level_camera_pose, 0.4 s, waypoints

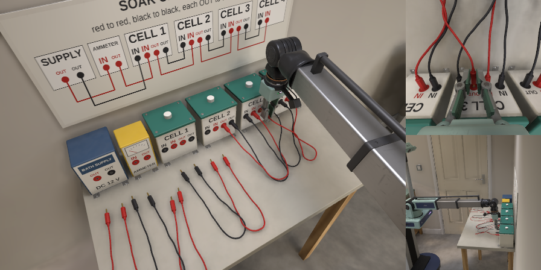R 184 555 629, -4 100 7, -88 0 -47, 12. Base. Camera 629, -4 72 70, 100 6 0
R546639407496600507412500453012 B500500500

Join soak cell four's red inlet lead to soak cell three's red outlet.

R545639410496600507412500453000
